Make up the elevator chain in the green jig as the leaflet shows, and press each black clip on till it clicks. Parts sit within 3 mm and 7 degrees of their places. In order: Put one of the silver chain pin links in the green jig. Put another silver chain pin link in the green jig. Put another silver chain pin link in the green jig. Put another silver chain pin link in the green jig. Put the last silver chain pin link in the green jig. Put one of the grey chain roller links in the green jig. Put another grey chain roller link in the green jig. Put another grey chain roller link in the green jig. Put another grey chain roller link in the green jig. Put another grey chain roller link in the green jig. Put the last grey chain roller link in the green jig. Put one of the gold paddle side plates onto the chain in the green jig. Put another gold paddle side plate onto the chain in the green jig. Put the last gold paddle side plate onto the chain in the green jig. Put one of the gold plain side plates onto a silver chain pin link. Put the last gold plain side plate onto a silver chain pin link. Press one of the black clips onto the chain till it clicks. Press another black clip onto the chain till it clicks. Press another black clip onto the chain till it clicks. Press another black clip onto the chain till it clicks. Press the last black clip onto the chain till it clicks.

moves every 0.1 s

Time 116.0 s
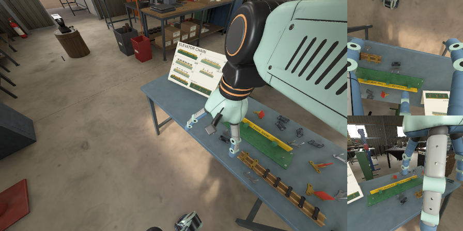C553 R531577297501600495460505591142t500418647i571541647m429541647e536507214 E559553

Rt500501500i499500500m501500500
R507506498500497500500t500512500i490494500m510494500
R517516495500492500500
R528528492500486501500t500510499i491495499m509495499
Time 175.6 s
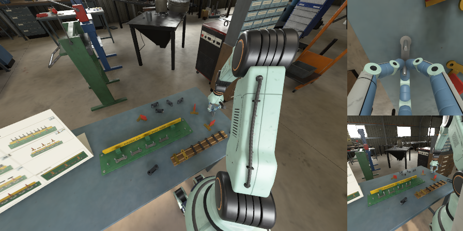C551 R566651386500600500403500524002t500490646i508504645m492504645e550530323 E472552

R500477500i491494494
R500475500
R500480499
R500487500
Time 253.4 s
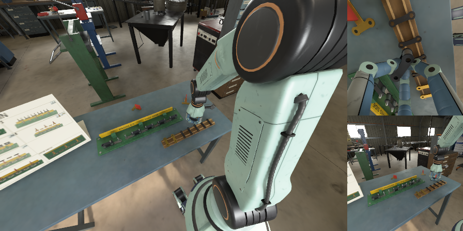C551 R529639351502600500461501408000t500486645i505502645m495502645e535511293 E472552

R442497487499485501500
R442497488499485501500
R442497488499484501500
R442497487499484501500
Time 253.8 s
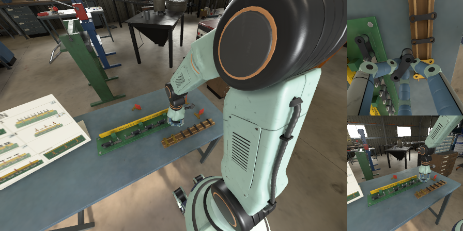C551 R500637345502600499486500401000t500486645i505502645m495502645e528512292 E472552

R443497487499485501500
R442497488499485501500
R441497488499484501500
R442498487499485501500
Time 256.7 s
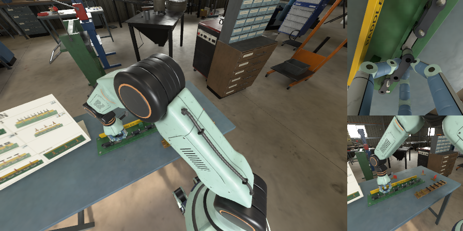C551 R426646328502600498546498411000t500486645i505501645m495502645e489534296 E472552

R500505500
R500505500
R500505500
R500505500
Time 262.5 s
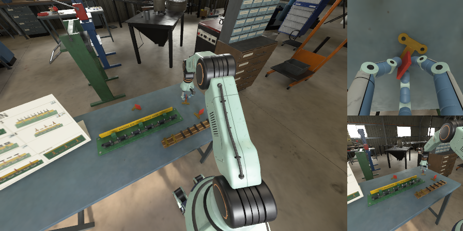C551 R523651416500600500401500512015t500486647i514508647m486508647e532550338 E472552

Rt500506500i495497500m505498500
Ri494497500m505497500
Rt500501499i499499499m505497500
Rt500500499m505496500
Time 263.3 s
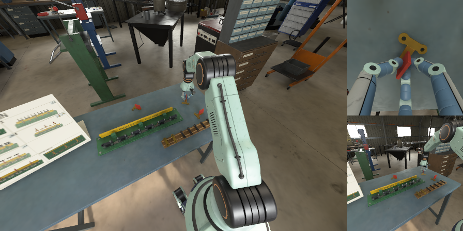C551 R523651416500600500401500512006t500487647i509506646m493505647e532551338 E472552

Rt500516491i485490490m515490489
R500499500i488490492m514490491
R500494500t500515493m513490491
R500488500t500514493
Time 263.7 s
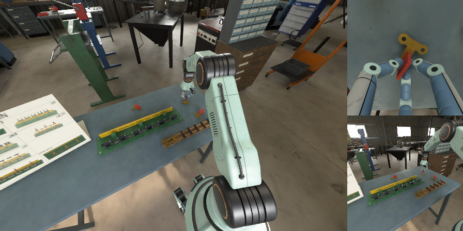C551 R523650416500600500401500512002t500489646i506505645m495505646e532550337 E472552

R500480500i487491491m514490490
R500474500
R500476500
R500484499
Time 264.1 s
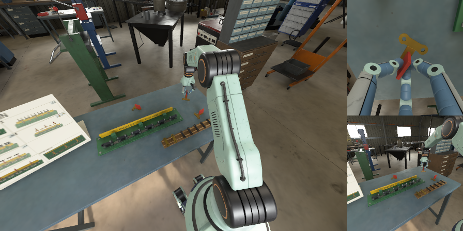C551 R523640416500600500401500512002t500489647i506505645m495505646e532546335 E472552

R500491500
hold
hold
hold
R492499491500497500500
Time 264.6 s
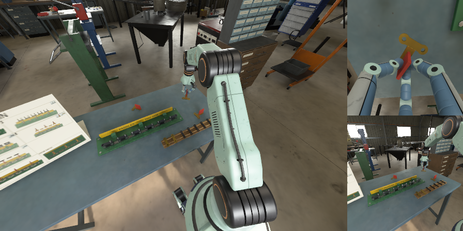C551 R523638416500600500401500512002t500489647i506505645m495505646e532545334 E472552

R483496480500494499500
R473493469500490499500
R467493462499486499500
R465492459499483499500
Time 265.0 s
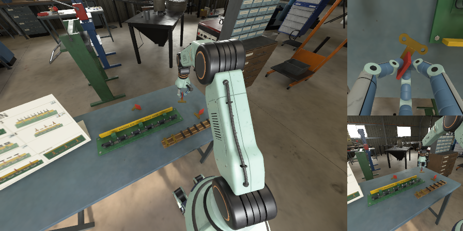C551 R514636406501600501400501500002t500489647i506505645m495505646e527536326 E472552

R464492458500482499500
R464492459499483499500
R464493459499483499500
R464495459499483499500
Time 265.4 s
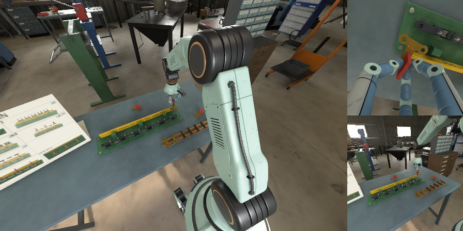C551 R496633385503600501405503470002t500489647i506505645m495505646e521527314 E472552

R468497462499485499500
R475503471499490499500
R484509482499494500500
R492511491
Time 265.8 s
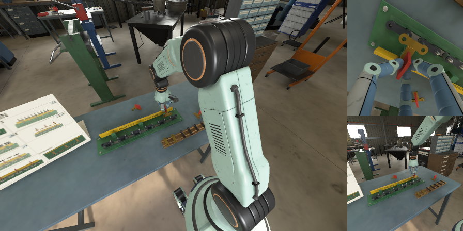C551 R485633373504600501410504456002t500489647i506505645m495505646e518524308 E472552

R498509498
R500505500
hold
hold
R500501500
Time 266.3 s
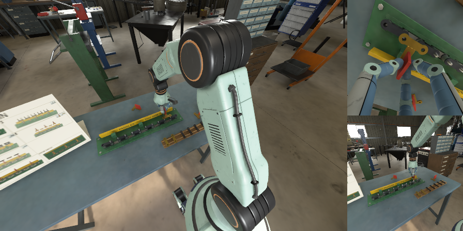C551 R484637371504600500411503454002t500489647i506505645m495505646e517524309 E472552

R500502500500499499500
R501504500499499498500
R500505500
R500505500
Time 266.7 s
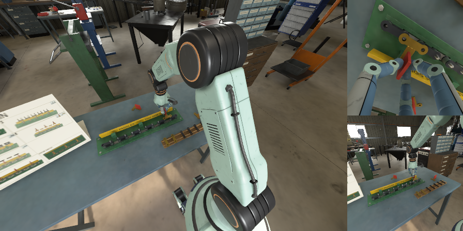C551 R484638371505600499412504454002t500489647i506505645m495505646e516525310 E472552

R500505500
R500505500
R500505500
R500505500
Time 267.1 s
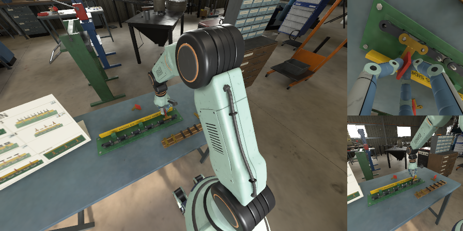C551 R484641371505600499412504454002t500489647i506505645m495505646e516526311 E472552

R500503500t500508495i493494494m508493493
Rt500498498i503500499m496500498
Rt500492500i511505502m488505501
Rt500491500i512505502m487506502
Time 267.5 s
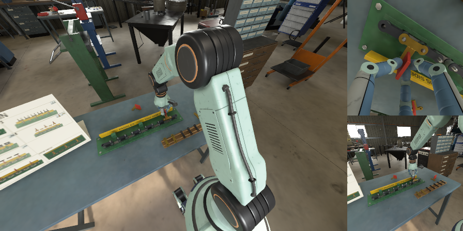C551 R484641371505600499412504454009t500485646i509507645m491506645e515527311 E472552

R500500500t500493501m489505502
Rm495502501
Rt500499500i501501500m499500500
Rt500501500
Rt500501500
hold
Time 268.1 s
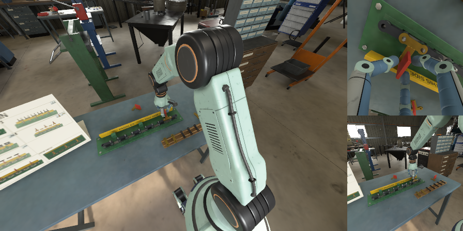C551 R484641371505600499412504454026t500479647i518511646m481511647e515527311 E472552

hold
R500491500
R500482500t500498500i502501500m499501500
R502475500500502500500
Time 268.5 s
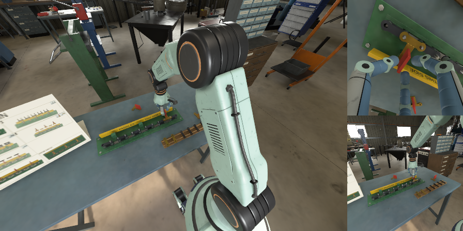C551 R484636371505600499411504454028t500478647i519511646m481511647e516525309 E472552

R505472500500504500500
R513478503501508500500
R524487506501514500500
R539496508501523501500
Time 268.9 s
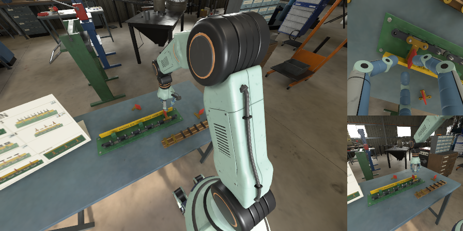C551 R492628373505600500405504470030t500477647i520512647m480511647e521521306 E472552

R549501510501530501500
R552505511501534501500
R551506511501536501500
R550507510501537501500
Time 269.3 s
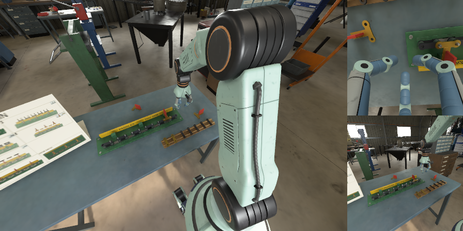C551 R515630377502600499403502523030t500477647i520512647m480511647e529519307 E472552

R550507510501536501500
R551508511501536501500
R551509511501535500500
R547512510500531500500
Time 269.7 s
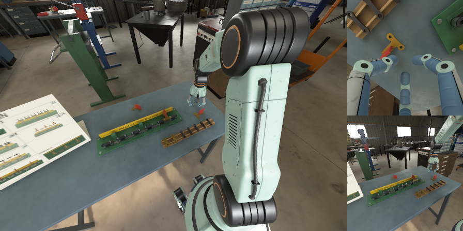C551 R537634382500600500428500570030t500477647i520512647m480511647e537520310 E472552

R539514508500524500500
R525512505500515500500
R512510503500508500500
R503506501
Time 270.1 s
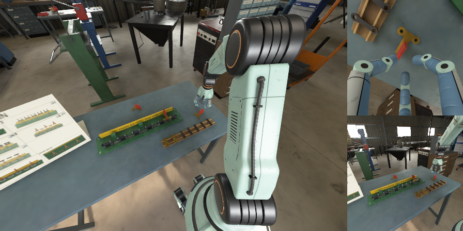C551 R547639384500600499444500583030t500477647i520512647m480511647e541523315 E472552

hold
hold
hold
hold
R501504498500501500500
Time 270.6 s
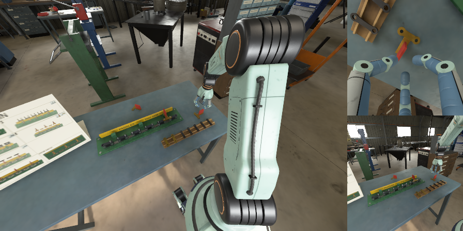C551 R547639384500600500444500583030t500477647i520512647m480511647e541524315 E472552

R502508495
R502514496501501500500
R502518497
R501518499
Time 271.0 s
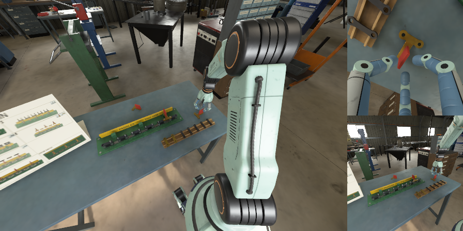C551 R547645382500600500445500584030t500477647i520512647m480511647e542525317 E472552

R500516500t500505500i496497500m504497500
R500513500
R500508500t500505500i496498500m505497500
R500504500t500505500i495498500m505497500
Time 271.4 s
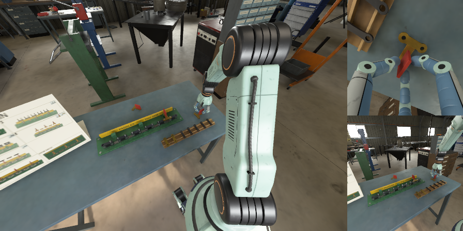C551 R547650382500600500445500583021t500482647i517509647m484509647e542527320 E472552

Rt500505500i496498500m505497500
Rt500505500i496497500m505497500
Rt500505500i495497500m505497500
Rt500501500m501500500
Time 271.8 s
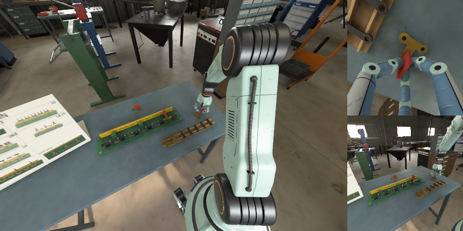C551 R547651382500600500445500583010t500487647i512507647m489506647e542527320 E472552

Rt500500499i495497499m500500499
Ri495496499
Ri495496499
Rt500504498i497498498m504497498
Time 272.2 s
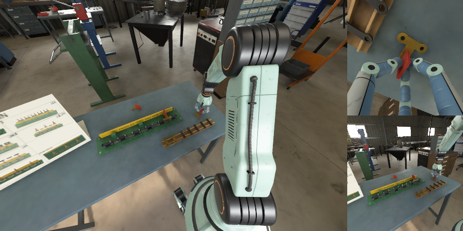C551 R547651382500600500445500583008t500486647i508505647m489507647e542527320 E472552

Rt500510496i492495495m510494495
Rt500514493i488492490m515491491
R500499500t500514493i487490490m513491491
R500494500
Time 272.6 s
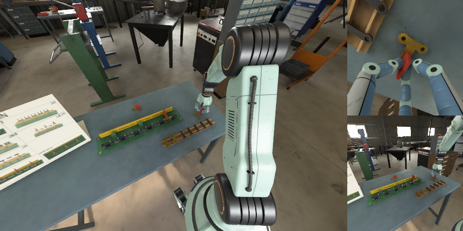C551 R547651382500600500445500583002t500488646i505505645m494505645e542527320 E472552

R500488500m511491492
R500480500i489490491m510491493
R500475500t500514493
R500477500
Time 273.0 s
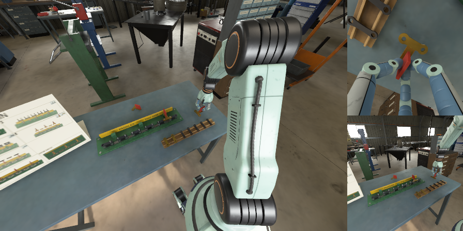C551 R547644382500600501445500584002t500488646i505505645m494505645e542524316 E472552

R500483500
R500491500
R500497500t500513493i489489492
hold
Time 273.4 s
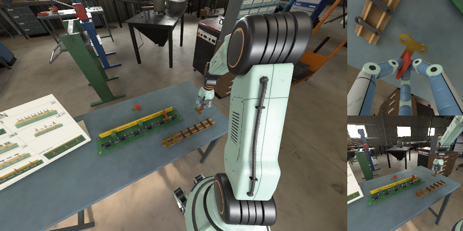C551 R547638382500600500445500584002t500488646i505505645m494505645e541522313 E472552

hold
R488498493500496500500
R474496485500491500500i490488491m509490493
R461494477499486499500
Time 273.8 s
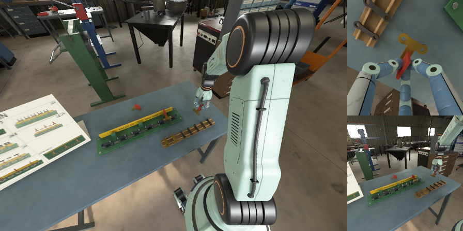C551 R542637379500600501440500580002t500488646i506504645m494505645e539520311 E472552

R452493472499482499500
R447493471500478499500
R446493472499476499500
R446494475499475499500
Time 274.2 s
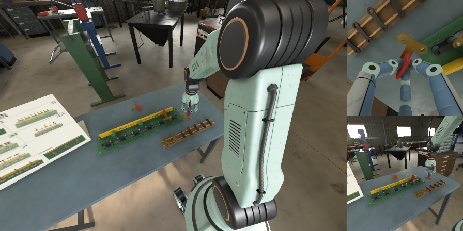C551 R520634367503600500418502557002t500488646i506504645m494504645e532516302 E472552

R445494476499474500500t500514493i491488492
R444494478498473500500
R443495481498473499500
R442496485499473499500m508490494
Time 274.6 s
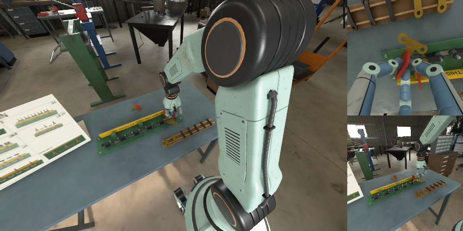C551 R495632357504600500402504519002t500487647i506504645m494504645e524515297 E472552

R442496488498473500500
R442497491498475500500
R440499494498476500500
R440501496498477500500
